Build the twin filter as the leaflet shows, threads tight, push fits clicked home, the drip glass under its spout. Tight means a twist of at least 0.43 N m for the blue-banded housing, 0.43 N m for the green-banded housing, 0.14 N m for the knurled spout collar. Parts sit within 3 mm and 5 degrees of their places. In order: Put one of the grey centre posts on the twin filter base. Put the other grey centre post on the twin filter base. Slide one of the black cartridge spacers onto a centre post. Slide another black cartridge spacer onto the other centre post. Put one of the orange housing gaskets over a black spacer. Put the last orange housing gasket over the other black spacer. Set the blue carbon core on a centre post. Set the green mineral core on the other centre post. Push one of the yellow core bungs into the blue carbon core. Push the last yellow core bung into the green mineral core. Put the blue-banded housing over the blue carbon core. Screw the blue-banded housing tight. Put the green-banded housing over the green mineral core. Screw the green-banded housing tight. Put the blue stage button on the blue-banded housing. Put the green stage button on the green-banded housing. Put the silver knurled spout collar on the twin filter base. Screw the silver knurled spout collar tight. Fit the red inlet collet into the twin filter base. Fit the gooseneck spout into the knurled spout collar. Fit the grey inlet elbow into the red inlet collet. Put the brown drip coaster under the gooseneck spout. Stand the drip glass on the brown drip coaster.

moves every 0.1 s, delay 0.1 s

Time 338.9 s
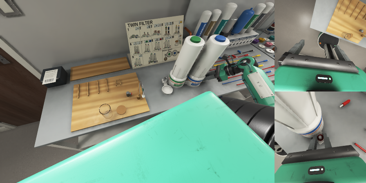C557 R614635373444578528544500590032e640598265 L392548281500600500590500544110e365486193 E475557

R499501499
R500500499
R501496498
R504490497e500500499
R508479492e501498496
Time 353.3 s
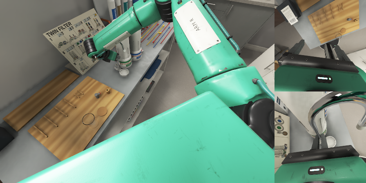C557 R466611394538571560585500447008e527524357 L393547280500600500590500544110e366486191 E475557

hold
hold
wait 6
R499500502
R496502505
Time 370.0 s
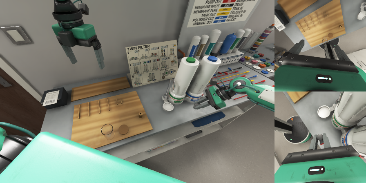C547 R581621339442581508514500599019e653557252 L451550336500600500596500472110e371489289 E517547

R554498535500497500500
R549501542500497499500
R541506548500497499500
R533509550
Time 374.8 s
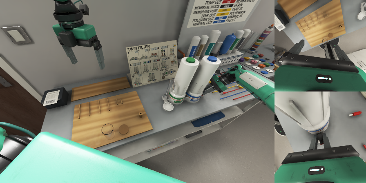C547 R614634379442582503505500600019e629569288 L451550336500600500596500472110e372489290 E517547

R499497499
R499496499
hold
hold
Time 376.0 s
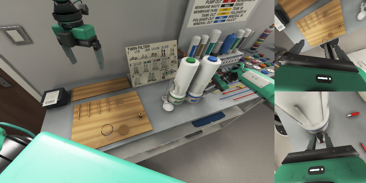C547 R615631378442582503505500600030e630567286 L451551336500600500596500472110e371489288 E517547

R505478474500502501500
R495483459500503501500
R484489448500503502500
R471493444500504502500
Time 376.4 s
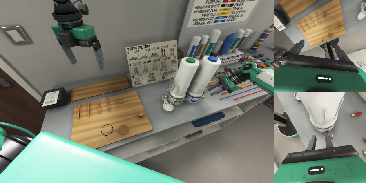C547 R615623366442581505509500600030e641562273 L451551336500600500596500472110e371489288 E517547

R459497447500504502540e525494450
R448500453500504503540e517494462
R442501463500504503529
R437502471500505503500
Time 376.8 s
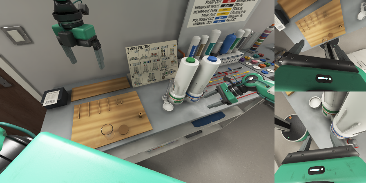C547 R598622345440579509515500599074e652559252 L451550336500600500596500472110e371489289 E517547

R433503478500505503500
R432503483501505503500
R432503487501505503500e494500517
R432503489501505503500e490499525
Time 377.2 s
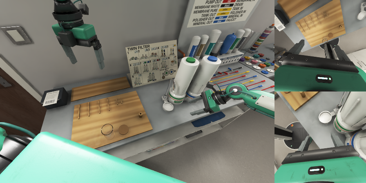C547 R574623337438577514521500598074e653559250 L451550336500600500596500472110e371489289 E517547

R432502491501505503500e486498532
R431502491501505503500e482498537
R432503490501505502500e477497542
R433503490501506502500e473495545
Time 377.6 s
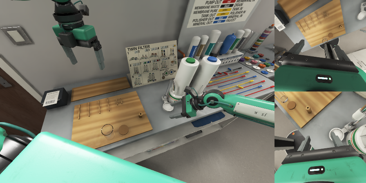C547 R542625333436574519529500596074e648559262 L451551336500600500596500472110e371489289 E517547

R433502488501506503500e470502544
R434501486501505503500e467514541
R435502483501505502500e464531537
R435503481501505502500e463541533
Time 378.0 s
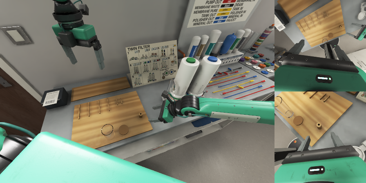C547 R513626327435572524535500594074e636560281 L451551336500600500596500472110e371489289 E517547

R437502479501504502500e458544530
R440502477e456540527
R446503477501501501500e454532524
R458502480
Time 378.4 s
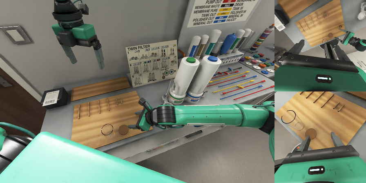C547 R487627318435571527539500592074e618576294 L451550336500600500596500472110e372489288 E517547

R471502484
R484505489
R492506494
R498506497
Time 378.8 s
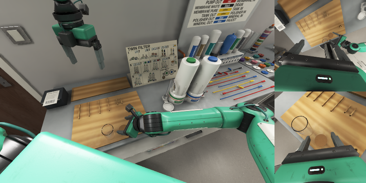C547 R476629312435571528539500592074e606585299 L451551336500600500596500472110e372489288 E517547

R500505498
hold
hold
hold
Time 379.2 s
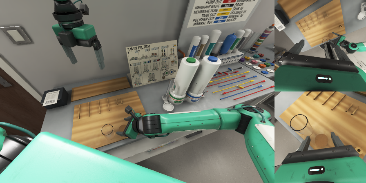C547 R476631312435571528539500592074e605587299 L451551336500600500596500472110e372489289 E517547

hold
hold
R501499499
hold
hold
R501499499
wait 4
R501503498
R501508498
R501513498
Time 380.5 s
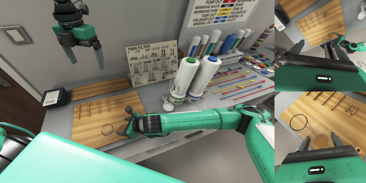C547 R476632312435571528539500592074e605587298 L451551336500600500596500472110e372489288 E517547

R501516498e500508496
R501515497e500507497
R501510498
R501505499
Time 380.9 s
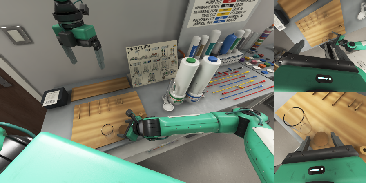C547 R476637312435571528539500592074e605591297 L451551336500600500596500472110e372489289 E517547

R501501499500501500477
hold
R500499499500500500500
hold
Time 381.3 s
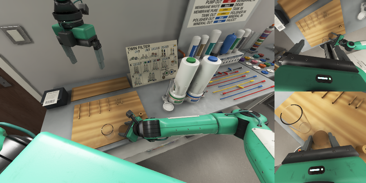C547 R476639311435571528540500592056e605592296 L451550336500600500596500472110e372489288 E517547

R500498499
R501492499500500500493
R502485499500500500504
R511478504500502500500
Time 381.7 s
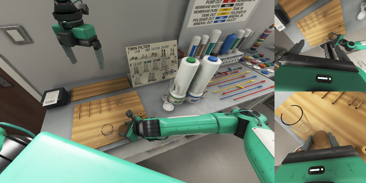C547 R476639312435571528540500592056e605591297 L451550336500600500596500472110e372489288 E517547

R522473510501507500500e519481497
R538470519500519500500e525489489
R550470527500532500500e525500483
R558473532501541500500e519507483
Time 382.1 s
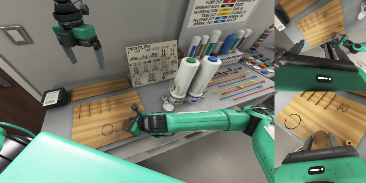C547 R485628316439571536551500586056e612586295 L451551336500600500596500472110e372489288 E517547

R561475536501547500500e511507489
R563482537501549500500e503507494
R565488535501550500500e499507497
R568497530501550500500e500503499
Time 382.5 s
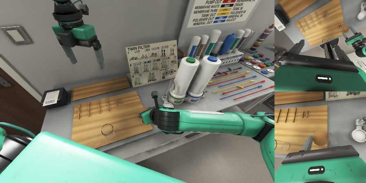C547 R509618331472571565592501539056e617588290 L451551336500600500596500472110e371489289 E517547

R568507523501549499500e501487506
R561519521501545499500e499473513
R550528521500539499500e495470516
R536528520500529500500e493477514
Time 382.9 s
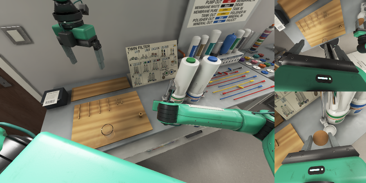C547 R536621343519571568596500472056e618584291 L451551336500600500596500472110e371489289 E517547

R523521517500518500500e494484510
R513514512500508500500e497489506
R509509509e499491503
R506506506e500492502
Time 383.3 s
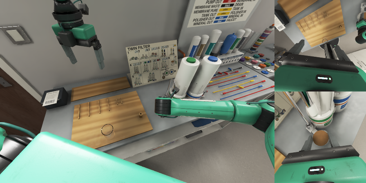C547 R547631350539571559583500445056e616576296 L451550336500600500596500472110e372489288 E517547

R505505505e500491502
R503503503e499490503
R502502501e499491503
R501500500
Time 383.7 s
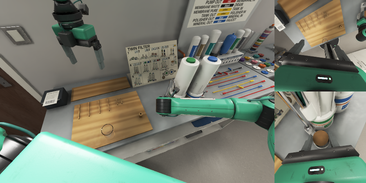C547 R549634353539571559583500445056e616572297 L451551336500600500596500472110e371489288 E517547

hold
hold
hold
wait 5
R500502497
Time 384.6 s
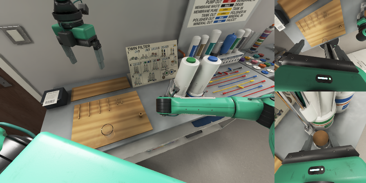C547 R549634354539571559584500445056e615571297 L451550336500600500596500472110e371489288 E517547

R499505495499500501500
R499506495
R500506495499500501500
R500506496
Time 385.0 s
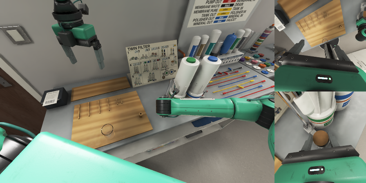C547 R549636352538572558584500445056e615572297 L451550336500600500596500472110e371489288 E517547

R500505498
R501505499
R501505499
hold
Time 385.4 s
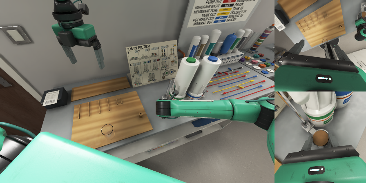C547 R549638352538572558584500445056e615574297 L451550336500600500596500472110e372489288 E517547

R501503499500500500510
R501503499499500500500
hold
hold
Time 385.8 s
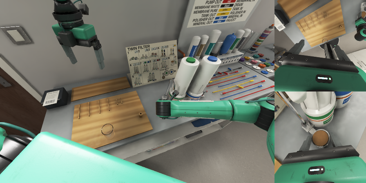C547 R549638352538572559583501445066e615574297 L451550336500600500596500472110e372489289 E517547

R500501499
R500496499
R500491499
R501491499
R501495499500500500460
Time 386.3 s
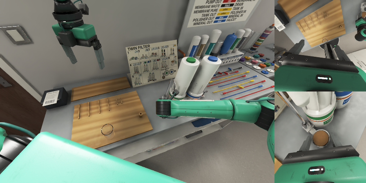C547 R549638352538572558583500445066e615573296 L451550336500600500596500472110e372489288 E517547

R501498499500500500460
R500499499500500500460
hold
hold
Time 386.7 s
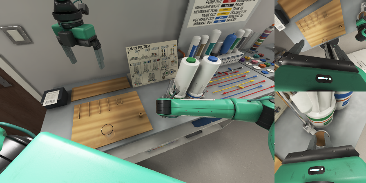C547 R549636352538572558584500445020e616573297 L451550336500600500596500472110e371489288 E517547

hold
hold
R501502499
R501506499
R501510500
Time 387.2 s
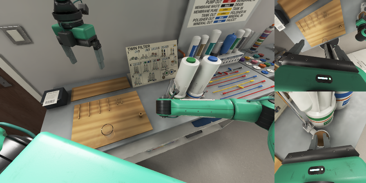C547 R549637352538572558584500445020e616573297 L451550336500600500596500472110e372489288 E517547

R502510500
R502508500
R502505499
R501502499e499498501
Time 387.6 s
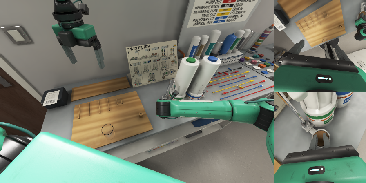C547 R549639353538572558584500445020e615575297 L451550336500600500596500472110e372489289 E517547

R500500498
R500499498
hold
hold
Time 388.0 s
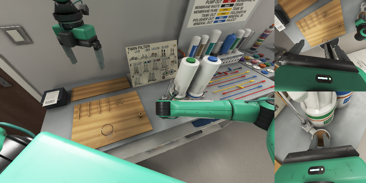C547 R549639352538572558583500445020e615574296 L451551336500600500596500472110e372489288 E517547

hold
R499494496
R496486494500498500500
R486476492501490500500
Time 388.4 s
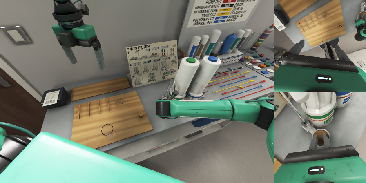C547 R548638351538572558584500445020e615574297 L451551336500600500596500472110e371489288 E517547

R475468491502481499500
R461464489503471499500e502472504
R451462487503464499500e501469504
R444463483504459499500e503469502
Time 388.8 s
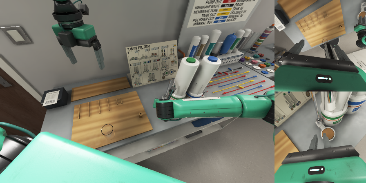C547 R536624347518570569597500474020e616566298 L451551336500600500596500472110e371489288 E517547

R442466480504456500540e504471499
R441470475504455501540e507475497
R441475470504454502540e506479496
R441483463504454503500e503483498
